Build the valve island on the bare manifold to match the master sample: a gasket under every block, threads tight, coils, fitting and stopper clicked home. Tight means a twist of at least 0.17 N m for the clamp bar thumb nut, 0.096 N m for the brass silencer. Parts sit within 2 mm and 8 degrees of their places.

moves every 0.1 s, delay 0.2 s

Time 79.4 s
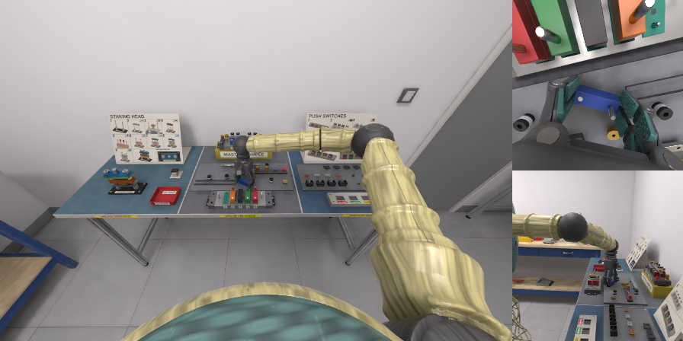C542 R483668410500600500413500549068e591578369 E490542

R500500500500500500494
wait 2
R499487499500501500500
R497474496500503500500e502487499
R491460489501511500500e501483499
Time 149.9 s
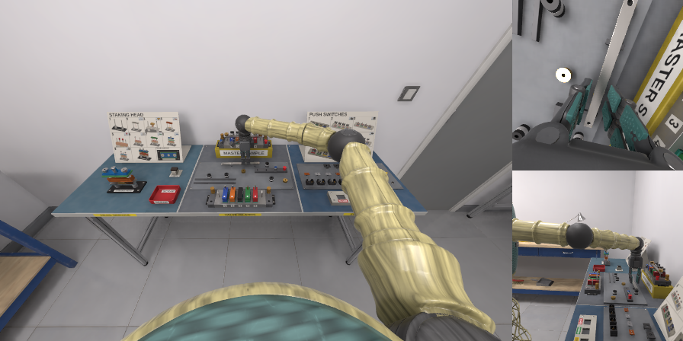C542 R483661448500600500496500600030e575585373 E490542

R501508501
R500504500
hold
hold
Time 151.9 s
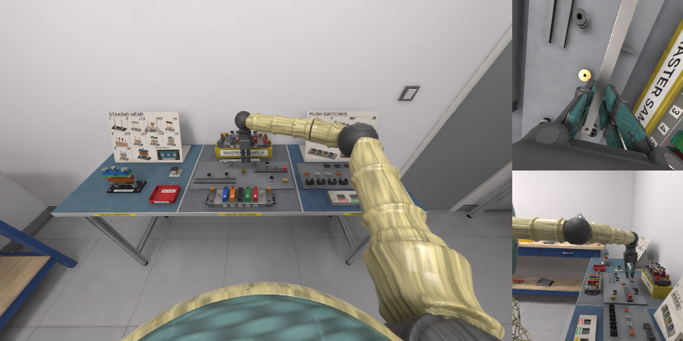C542 R484651437500600501496499600018e582579371 E490542

R504491438e530495490
R504495438e528498490
R504497438499501500500e523495491
R504500438e522497491
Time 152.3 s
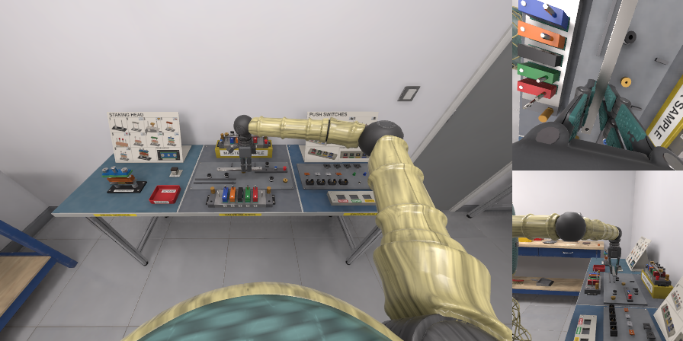C542 R486646411500600501497499600018e596575367 E490542

R504500444e516498493
R503505459e510503496
R501507475498501501500
R500507488
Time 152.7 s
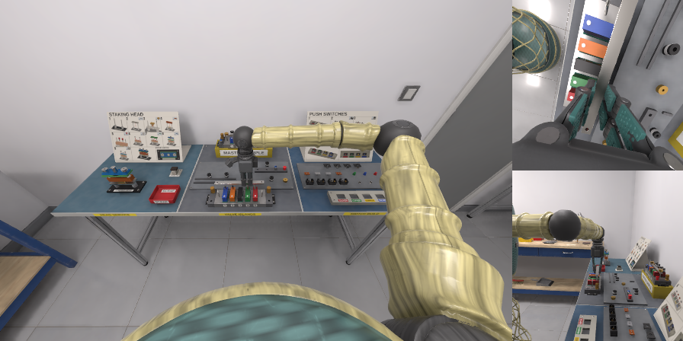C542 R488645389501600502498498600018e604572364 E490542

hold
hold
hold
hold
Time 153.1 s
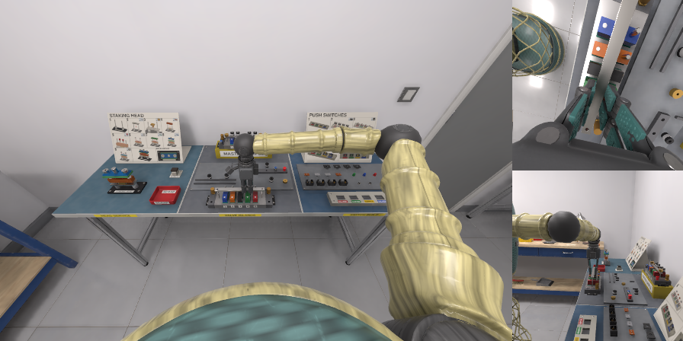C542 R489649382500600500499500600018e606575363 E490542

hold
R499501500
R500503500
R500505500
R500505500
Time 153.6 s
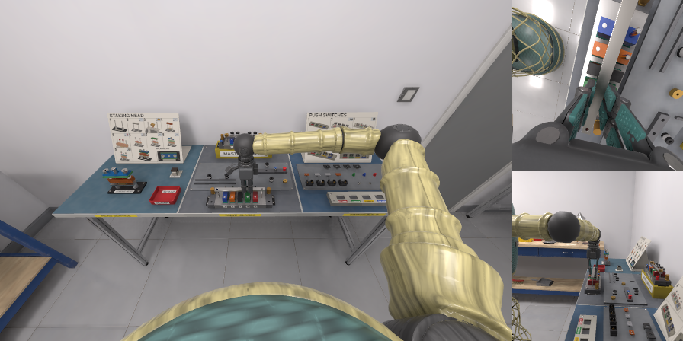C542 R489650383500600500499500600018e606575363 E490542

R500505499
R500504499
R499504500
R499505500
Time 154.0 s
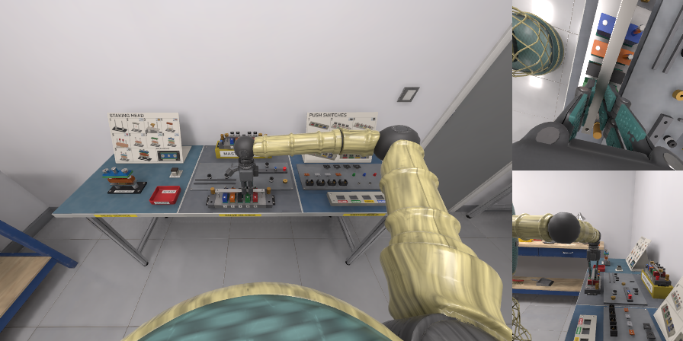C542 R489652382500600500499500600018e606576363 E490542

R500505500
R500504499
R500504499e501506501
R499504500
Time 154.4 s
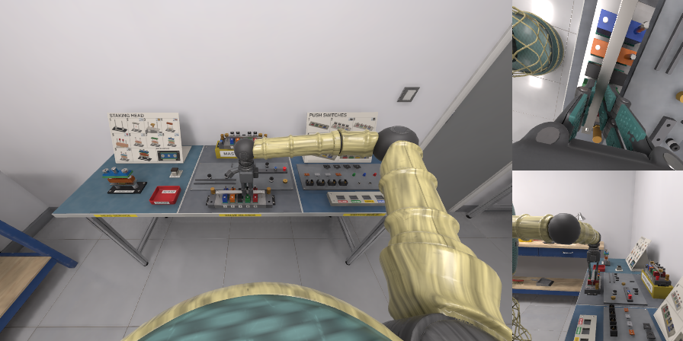C542 R489654383500600500499500600018e606577363 E490542

R500503500
hold
hold
R500500500
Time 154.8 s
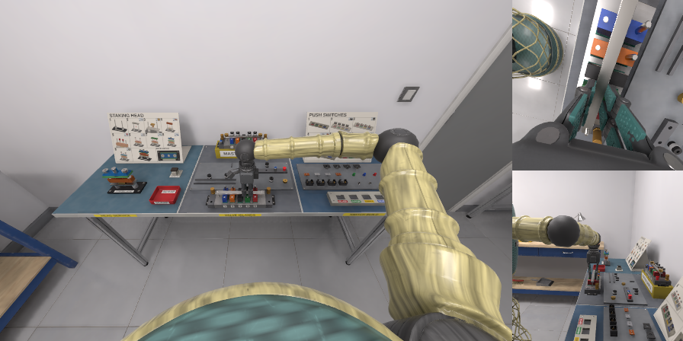C542 R488655383498600500499500600018e606579363 E490542

R500499501
hold
R500500501
hold
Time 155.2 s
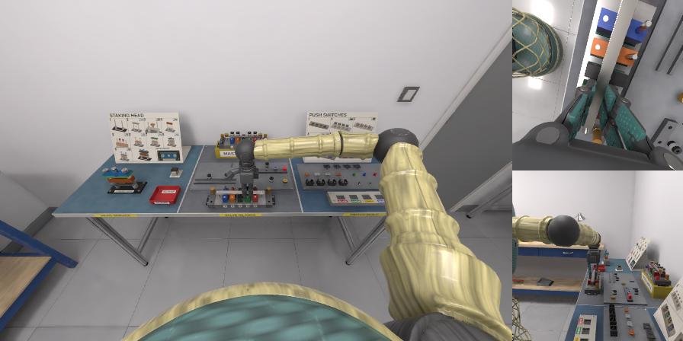C542 R489655383499600500499500600018e606579363 E490542

R498499500
hold
R498499499
R500499498
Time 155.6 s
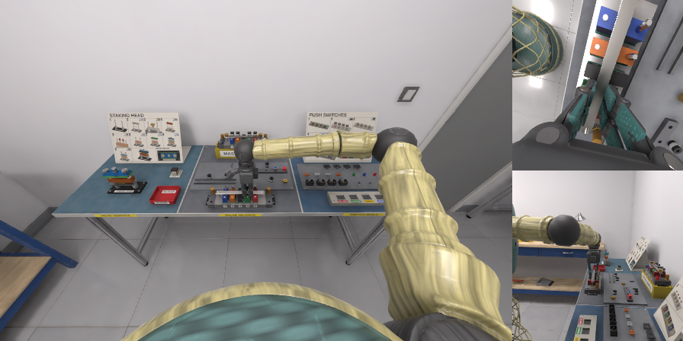C542 R488656383500600500499500600018e605578363 E490542

hold
R501499499
R501500500
hold
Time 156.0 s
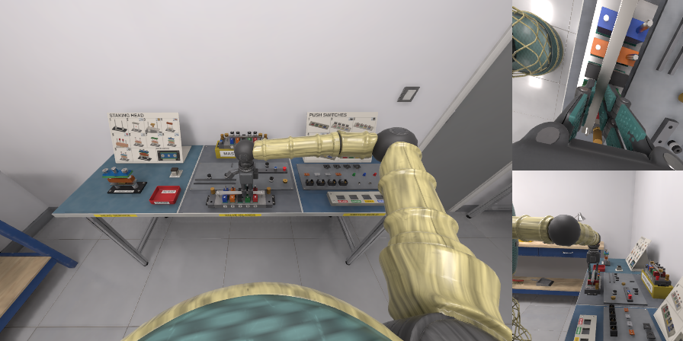C542 R489656382500600500499500600018e606578363 E490542

R499501501
hold
hold
hold
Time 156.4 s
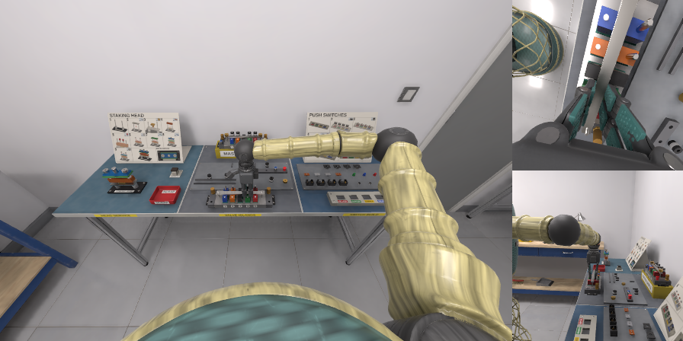C542 R489656383501600500499500600018e605578363 E490542

R500499500500500500500
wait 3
R499500500500500500510
R499500500500500500505
hold
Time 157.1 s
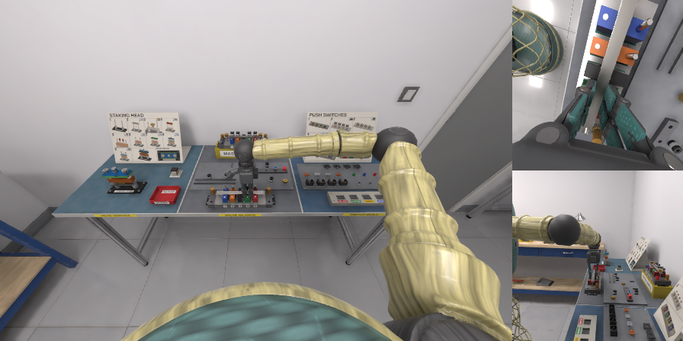C542 R489656383501600500499500600018e605578363 E490542

R500500499
R500496499
R500487499501500501500
R499475500e504489498
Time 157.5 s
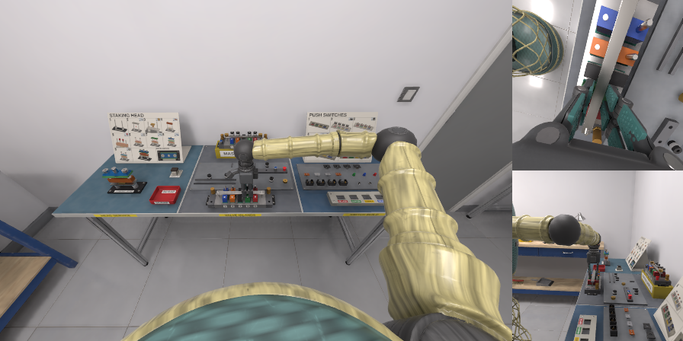C542 R489656383501600500499500600023e605578363 E490542

R499462501500499500500e503483498
R498459509499494500500e500482499
R495470528499482499500e492487503
R492485545500473499512e484496507
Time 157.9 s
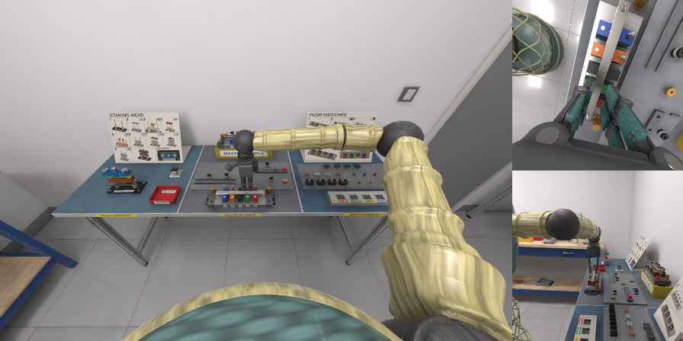C542 R488643383500600500497500600023e606572363 E490542

R490497553500468499500e479501509
R490504555500467500500e478505509
R490509554501467500500e474507510
R491515552501468500500e473511510
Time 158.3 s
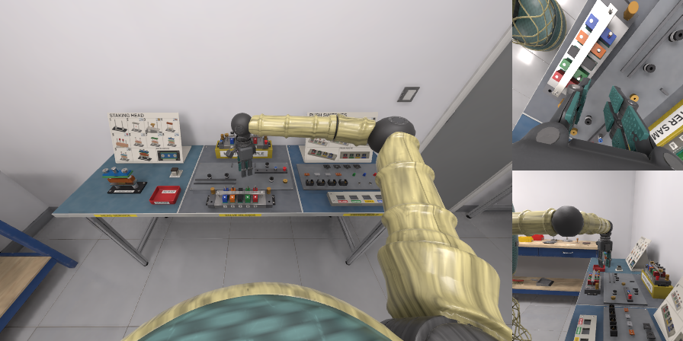C542 R486638400500600500464501593035e600570365 E490542

R491523549501470500500e474515509
R492531543501474500500e475519508
R494539532502480500500e479520507
R497540521502487500500
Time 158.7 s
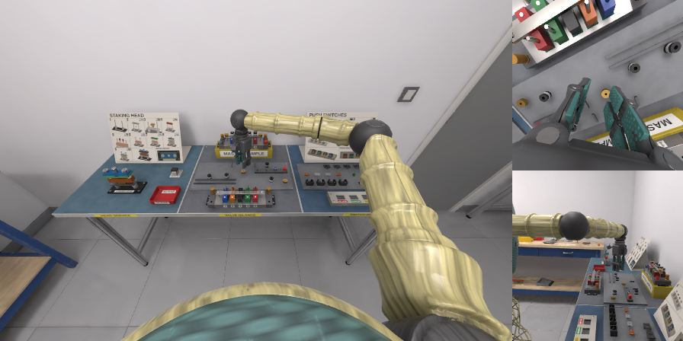C542 R482644422500600499425501567035e589575369 E490542

R499533510502494500500
R500522504501498500500e496512501
R500510501501499500500e501509499
hold
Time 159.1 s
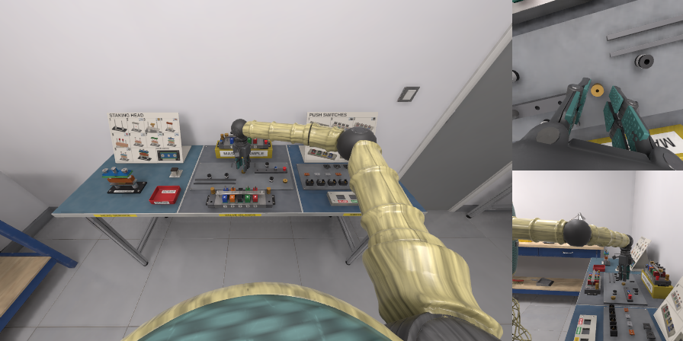C542 R480660432500600499413500549035e582582371 E490542

R499500499
hold
hold
R500505499
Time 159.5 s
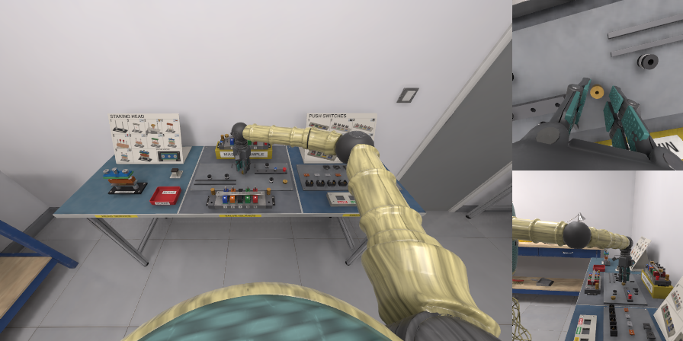C542 R480663432500600500413500549035e581586371 E490542

R500510498
R500511498
R500508500
hold
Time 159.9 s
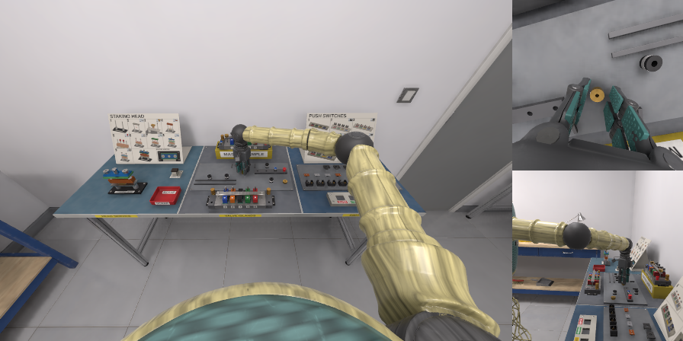C542 R480666432500600500413500549035e581586371 E490542

hold
R499500499500501500478
hold
R500500500500500500500
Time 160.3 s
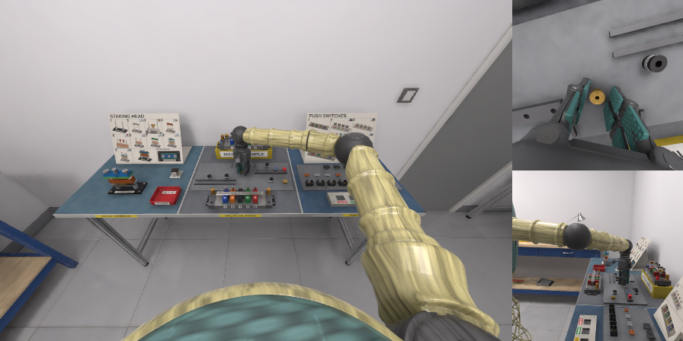C542 R480667432500600500413500549035e581587371 E490542

R500499500
hold
hold
R500500500500500500490
hold
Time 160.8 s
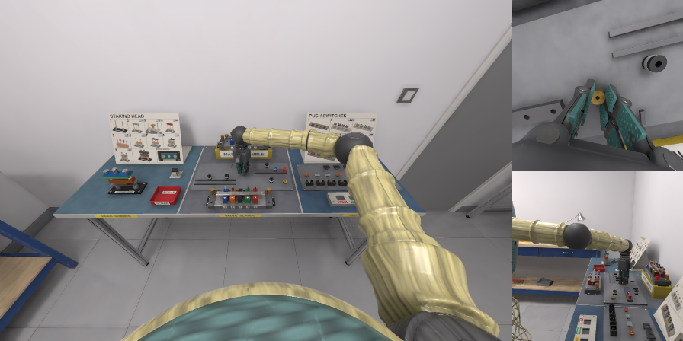C542 R480667432500600500413500549020e581587371 E490542

hold
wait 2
R498487498500498500500e501497500
R496475494500494500500e502491500
R492465484500484500500
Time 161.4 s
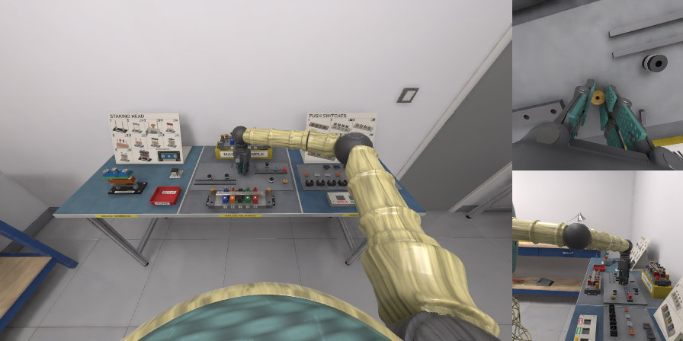C542 R480668432500600500413500549020e581587371 E490542

R486462473500473500500e503481500
R480467463500463499500e501485501
R477476458499457499500
R475484455499453499500e495492501
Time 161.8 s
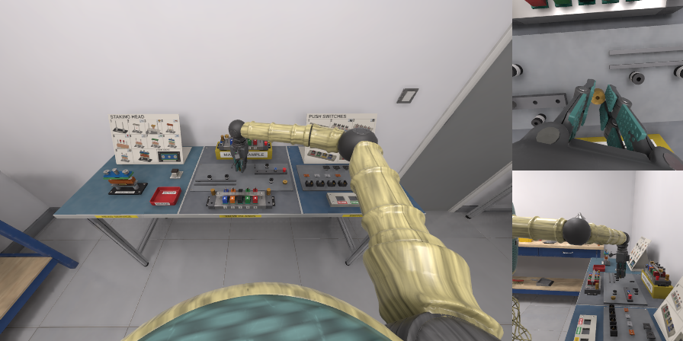C542 R476655426500600501404499528020e583582371 E490542

R475489453499452499500e491497502
R474494452499451499500e490496502
R474496453499452500500e486498503
R475499454499453500500e485500503
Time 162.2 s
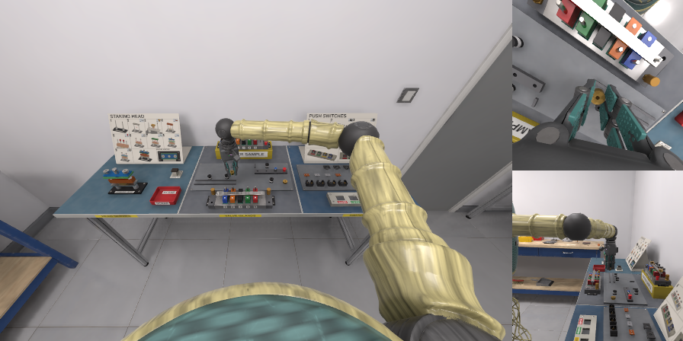C542 R467646407500600501408501461020e581577371 E490542

R477501457499456500500e484501503
R483507468499467499500e487504502
R490508482500481500500e492505502
R496507492499492500500
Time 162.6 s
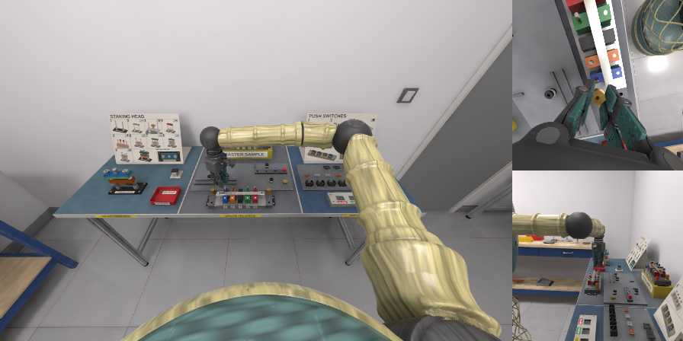C542 R456646387500600501454501411020e575576373 E490542

hold
R500502499500500500500
hold
hold
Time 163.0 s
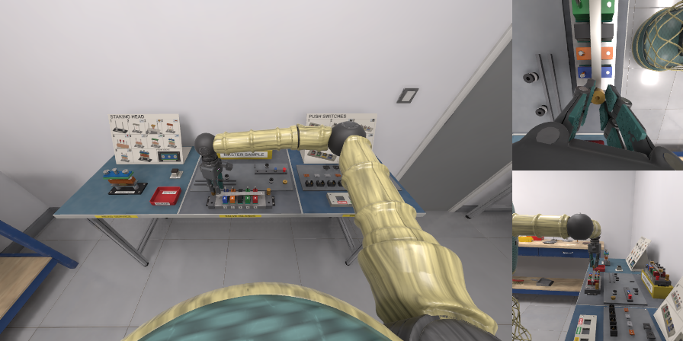C542 R454649382500600500471500404020e573578373 E490542

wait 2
R500501500
R501503500
R501505500
R501505500
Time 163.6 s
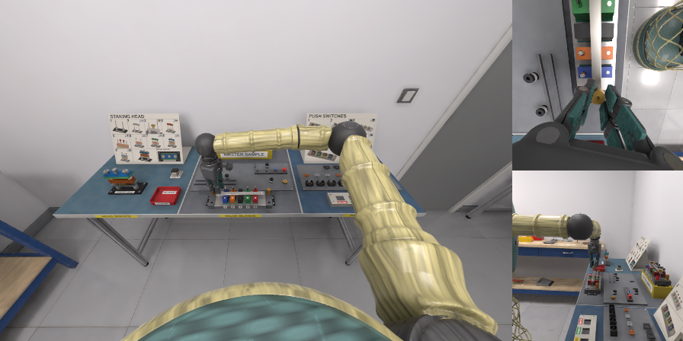C542 R454649382500600500471500404020e573578373 E490542

R500505500
R499504500500499500500
R500505499
R500505500
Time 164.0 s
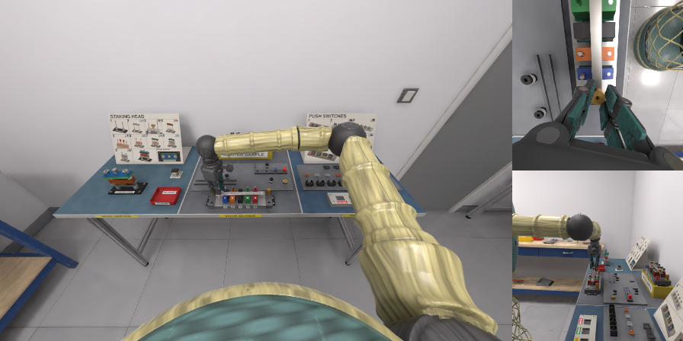C542 R454651383500600500471500404020e573579373 E490542

R500504500
hold
hold
R500501499500522500500e501503500
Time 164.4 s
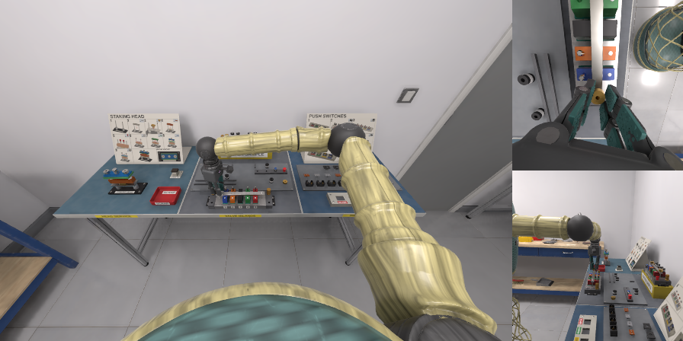C542 R454653383500600500471500404020e573579373 E490542

R500501499500543500500e501504500
R500501499500551501500e501503500
R500501499500551501500e501502500
R500501499500551501500e501502501
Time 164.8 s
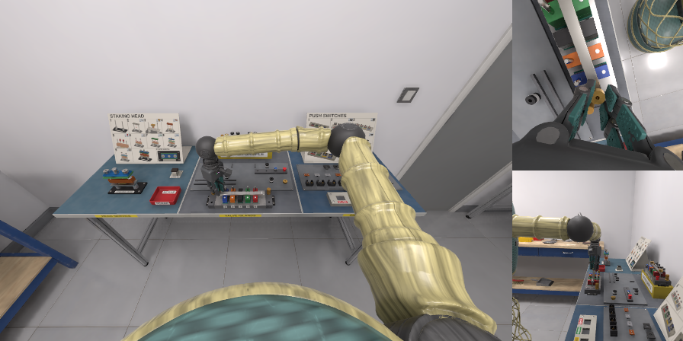C542 R454652383500600500436500423020e573579373 E490542

R500501499500552500500e499502500
R500501499499552501500e500503500
R500501499500551501500
R500501499500552501500
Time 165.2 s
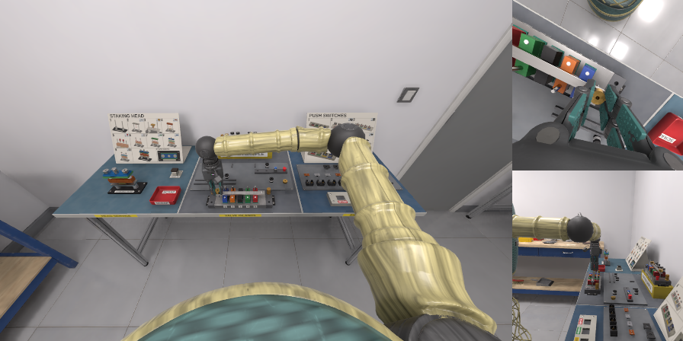C542 R454652383500600500401500488020e573580373 E490542

R500501499500551500500
R500501499500552500500
R500501499500551501500
R501501499500551501500
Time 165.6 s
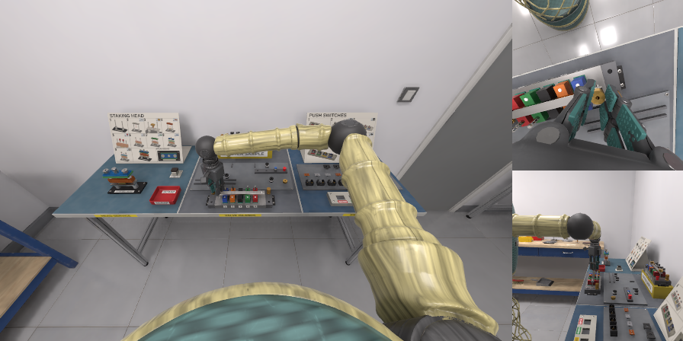C542 R454651383500600500420500560020e572576373 E490542

R501501499500551501500
R500501499500552500500
R500501499500552500500
R500502499500551501500
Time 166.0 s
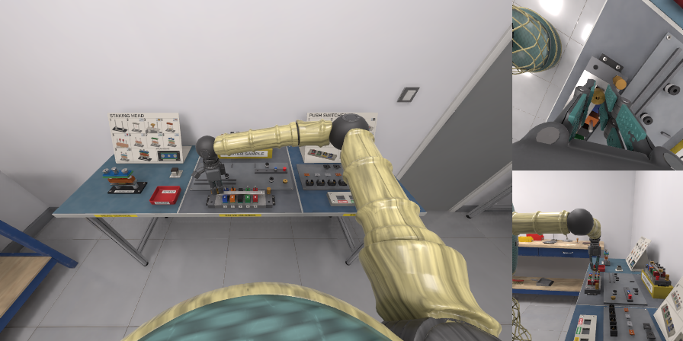C542 R454652383500600500485500599020e572572373 E490542

R500502499500551501500
R500502499499551500500
R500502499499551500500
R500502499500551500500e509544502
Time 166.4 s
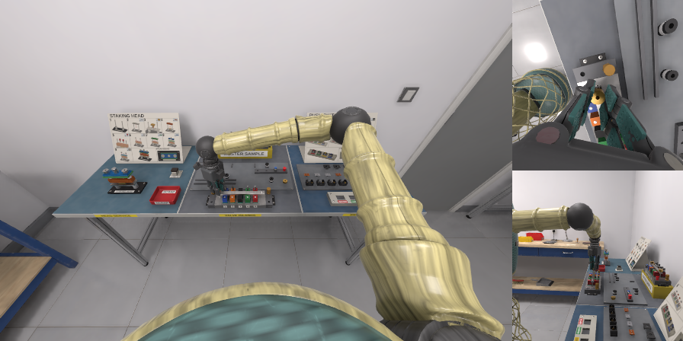C542 R454652383500600500558500581020e571566373 E490542

R501502499500551501500
R501502499499553502500
R500502499499552501500
R500502499500551500500
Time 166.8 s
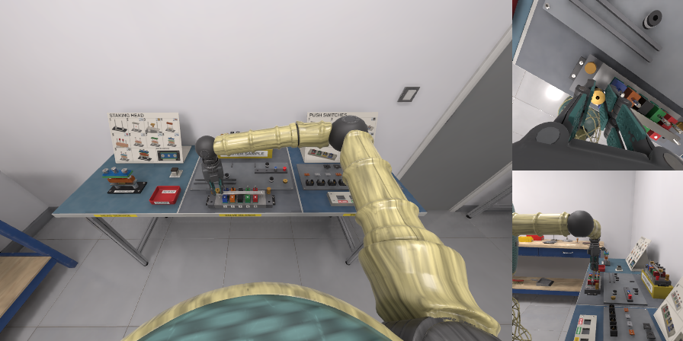C542 R454651382500600501596499530020e572573373 E490542

R500502499500552500500
R501502499499551500500
R501502499500551501500
R501502499500551501500e508546501
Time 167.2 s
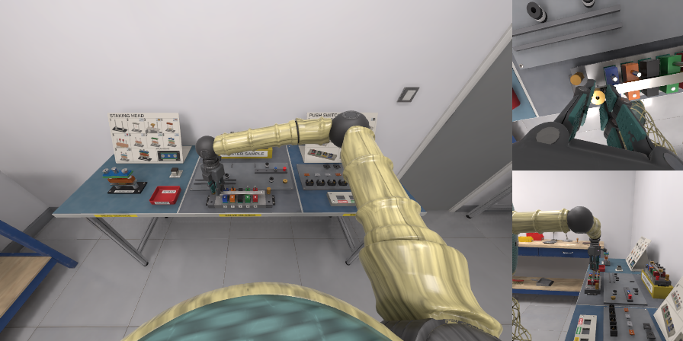C542 R454652383500600500584500445020e571569373 E490542

R500502499500546500510
R501502499499531501508
hold
hold
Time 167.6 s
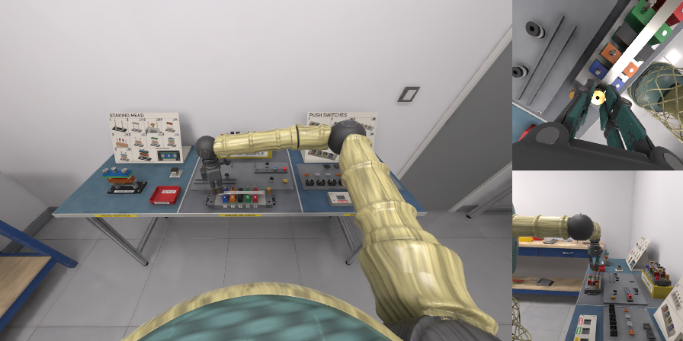C542 R454652382501600501530500405024e572577373 E490542

R499499500500495500500
R500500501500477500500
R500499500500459500500
R500499500500450499500
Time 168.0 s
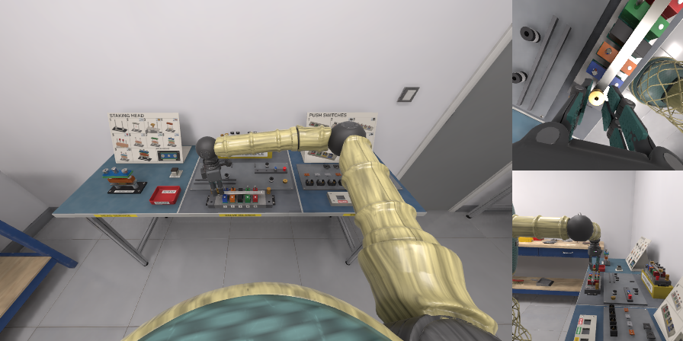C542 R454652382500600500534500406028e573578373 E490542

R499500500500448499500
R499500500500449500500
R500499500500449500500
R501499499500449499500
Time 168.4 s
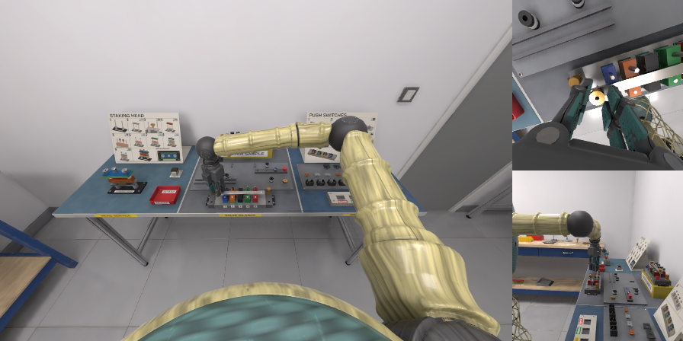C542 R454652382500600500588500453028e572574373 E490542

R500499499500449499500
R499500500500449499500
R500501500500449499500
R500499500500449500500
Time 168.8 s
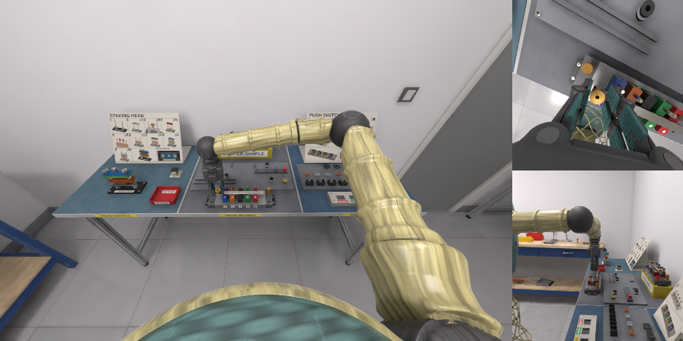C542 R454652382500600500598500518028e571569373 E490542

R499499500500449500500
R500500500500449499500
R500500499500449499500e509552502
R499499499500449500500
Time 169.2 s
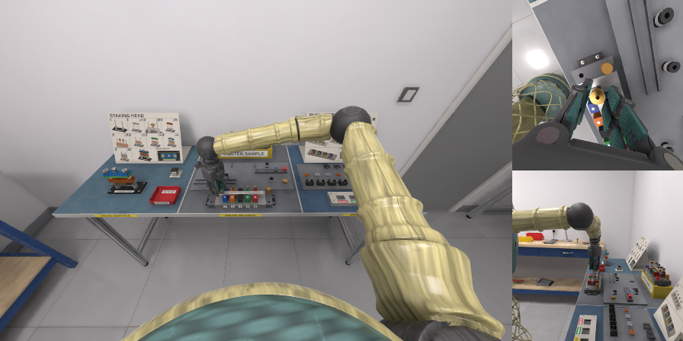C542 R454652383500600500551500586028e570566373 E490542

R502503501500445500500
R500502501500445499500
R498499499500448499500
R499500499500449500500
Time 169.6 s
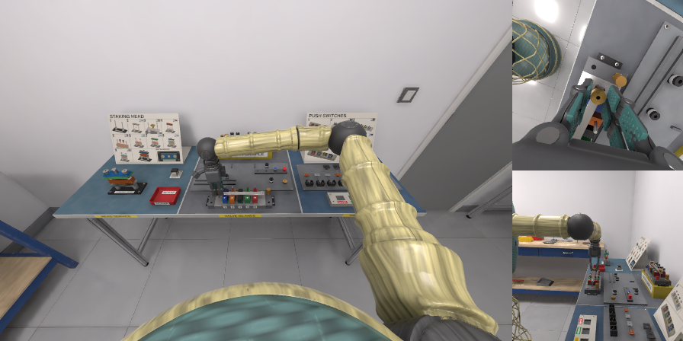C542 R454653382500600500487500599028e572577373 E490542

R501500501500450500500
R502500501500449500500
R500499499500449500500
R499499499500449499500
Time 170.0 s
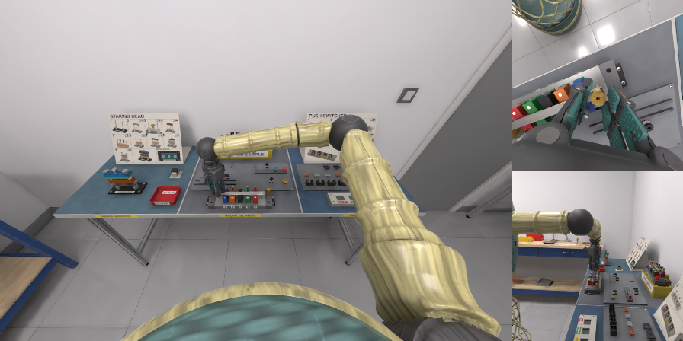C542 R454653382500600500416500554028e571573373 E490542

R499500500500449499500
R500500500500449500500
R500499500500449500500e509547501
R500499499500449500500e508550501
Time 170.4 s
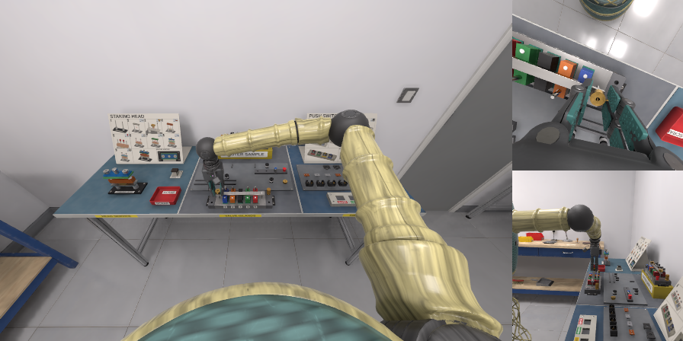C542 R454653382500600500402500480028e571569373 E490542

R502503501500447499500e504524501
R500499501501448500500e500501500
R498500498500456500500e500501500
R499500499500474500500
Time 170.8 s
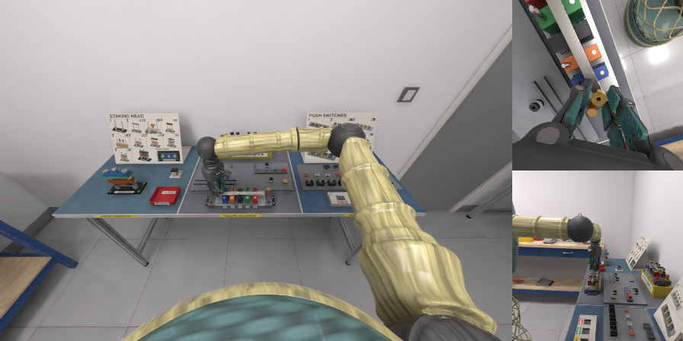C542 R454653382500600500436500423028e572579372 E490542

hold
hold
hold
R500499499500508500485
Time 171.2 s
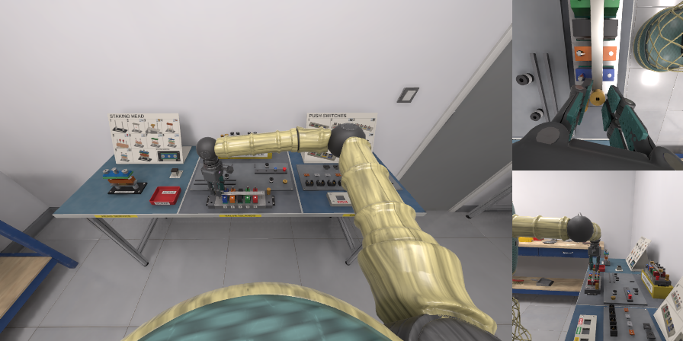C542 R454653382500600500472500404028e573580373 E490542

R500500500500518500500e500500501
R500500500500532500500e499502500
R500500499500545500500e499503500
R500500499500551500500e500503500
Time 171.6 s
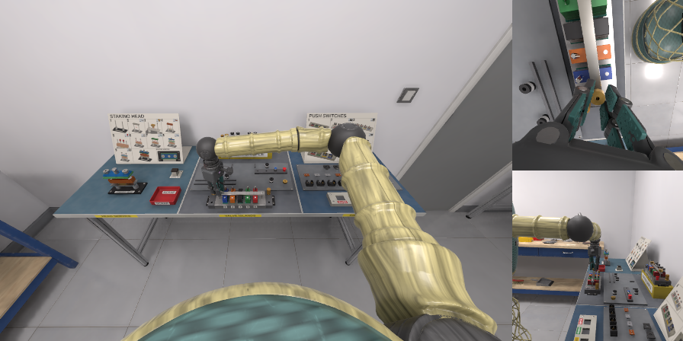C542 R454653383500600500460500408021e573579373 E490542

R500500499500552501500e499502500
R500500499500552501490e500501500
R500500499500552501500e500501500
R500500499500553501500e500502500
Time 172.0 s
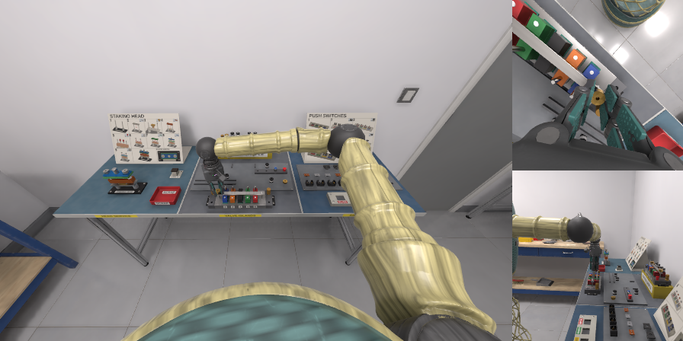C542 R454653382500600500406500466020e573580373 E490542

R500500499499552501500
R500500499499552501500
R500500499500552500500
R500500499500552500500
